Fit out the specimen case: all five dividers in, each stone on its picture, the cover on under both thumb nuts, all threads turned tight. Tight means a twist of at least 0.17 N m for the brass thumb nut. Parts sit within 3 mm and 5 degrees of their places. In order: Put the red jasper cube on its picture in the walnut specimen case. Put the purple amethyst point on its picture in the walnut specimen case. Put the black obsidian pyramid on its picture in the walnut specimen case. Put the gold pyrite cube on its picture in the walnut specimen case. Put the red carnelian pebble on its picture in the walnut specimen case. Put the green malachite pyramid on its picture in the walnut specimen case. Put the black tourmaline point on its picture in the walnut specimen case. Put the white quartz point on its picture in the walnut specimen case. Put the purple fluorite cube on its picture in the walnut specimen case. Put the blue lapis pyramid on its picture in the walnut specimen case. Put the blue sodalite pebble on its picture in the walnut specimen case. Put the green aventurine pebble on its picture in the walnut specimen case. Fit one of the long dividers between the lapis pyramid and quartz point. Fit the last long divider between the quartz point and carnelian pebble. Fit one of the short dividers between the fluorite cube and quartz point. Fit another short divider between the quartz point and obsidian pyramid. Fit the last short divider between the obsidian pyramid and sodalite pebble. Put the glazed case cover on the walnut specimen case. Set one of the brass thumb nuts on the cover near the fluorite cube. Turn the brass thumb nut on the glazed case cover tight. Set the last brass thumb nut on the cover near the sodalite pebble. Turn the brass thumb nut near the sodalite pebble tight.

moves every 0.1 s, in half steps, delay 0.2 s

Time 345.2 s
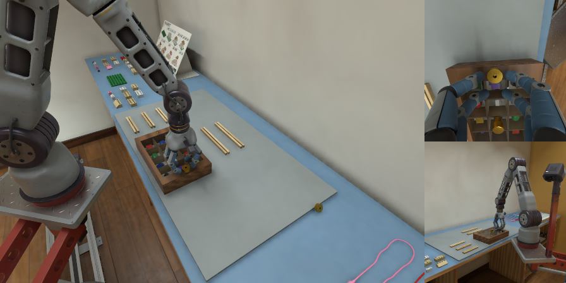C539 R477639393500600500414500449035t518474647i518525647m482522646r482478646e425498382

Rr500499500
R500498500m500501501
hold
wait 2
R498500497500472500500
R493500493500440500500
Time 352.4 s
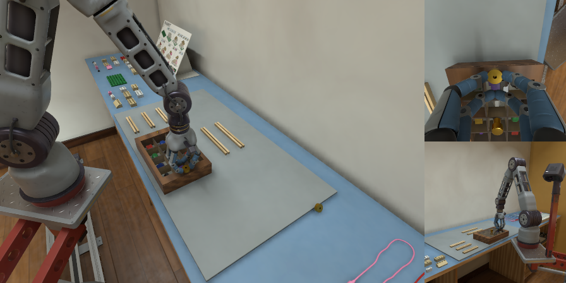C539 R477640393500600500411500454020t518482646i518518646m482505643r482493643e425499382

R500500500
Rt500509497i500488496m500497499r500503499
Rt500503499i500496499m500499500r500501500
R500498500t500499500i500501500m500501500r500499500
hold
Rt500499500m500501500r500499500
Rt500499500i500501500m500501500r500499500
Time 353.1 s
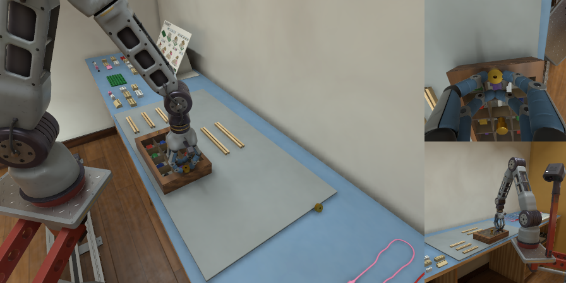C539 R477639393500600500411500455024t518480647i518520647m482507643r482491643e425499382

Rt500497500i500503500m500503500r500497500
Rt500494500i500507500m500511502r500489502
Ri500505500m500514503r500487502
Rt500498500i500503500m500513503r500488503
Ri500500499m500509502
Ri500499500r500496501
Rm500503500
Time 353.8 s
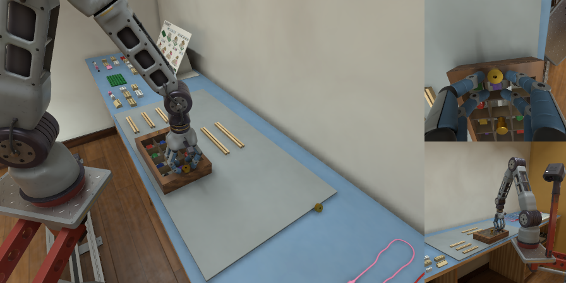C539 R477639393500600500411500455035t518475647i518526647m482521646r482478646e425499382

Rm500502500
Rr500499500
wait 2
R496500498500470500500
R493500493500438500500
R491500489501412502500
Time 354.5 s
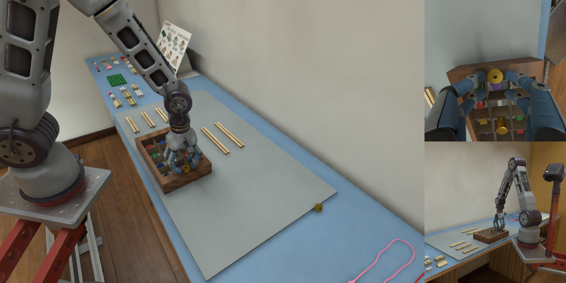C539 R477639393500600500412500452033t518475647i518525647m482525646r482475647e425498382

R489500486501394502500
R492500484502386499500
R496500482502384499500
R501500483500384500500
R504500483500384500500
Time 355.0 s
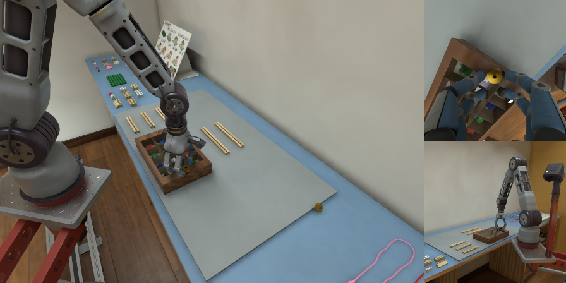C539 R475639390500600500483500401033t518475647i518525647m482525646r482475647e424498380

R507500484502384499500
R509500485502384499500
R514500489500382500500
R518500491500382500500
R517500494501384502500
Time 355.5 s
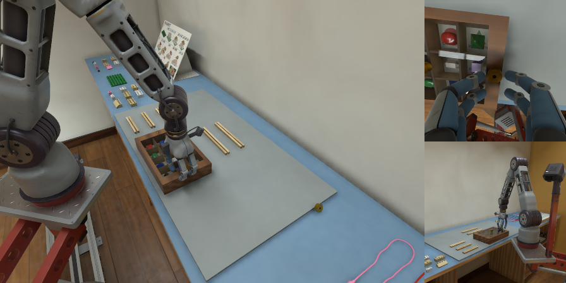C539 R476639385501600500579500439033t518475647i518525647m482525646r482475647e425498378

R518500498501384502500
R518500503500384500500
R516500507502384499500
R514500510502384499500
R513500513502384499500
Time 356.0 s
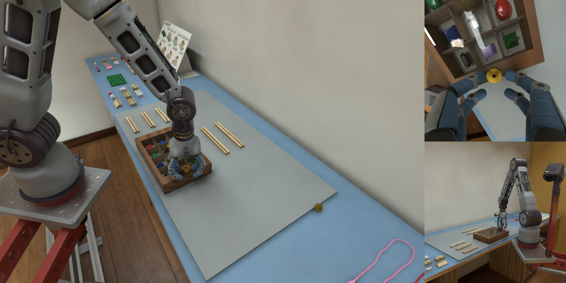C539 R481639385500600500591500542033t518475647i518525647m482525646r482475647e428499378

R510502515500382500500
R506502517500382500500
R502500518500384500500
R499498517502384499500
R495498518503384501500
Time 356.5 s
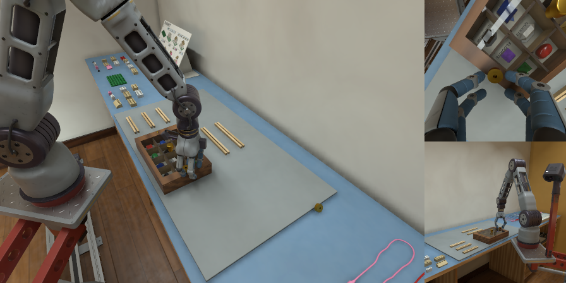C539 R484639389500600500505500600033t518475647i518525647m482525646r482475647e429500380

R491500515500384500500
R487500513500384500500
R486500511500386500500
R485500507502398499500
R488500503503416501500
